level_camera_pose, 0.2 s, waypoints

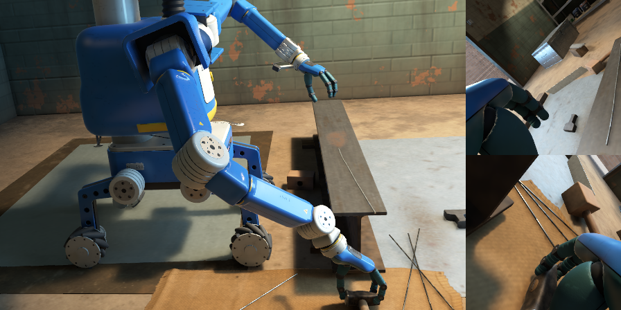R 248 758 1050, -4 100 -8, 99 3 -14, 57, tips 14 12 124, 25 79 125, 0 89 125. L 281 414 1718, 23 94 -24, -64 33 69, 59, tips 15 -10 124, 21 -84 125, 4 -84 125. Base. Camera 784, -3 33 94, 100 8 0
R562689513496600492599503486057t500500500i500500500m500500500 L570604679523594476436533569059t500500500i500500500m500500500 B500500500

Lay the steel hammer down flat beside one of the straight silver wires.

R562690513495600492599504486042t504533493i496483497m504485498
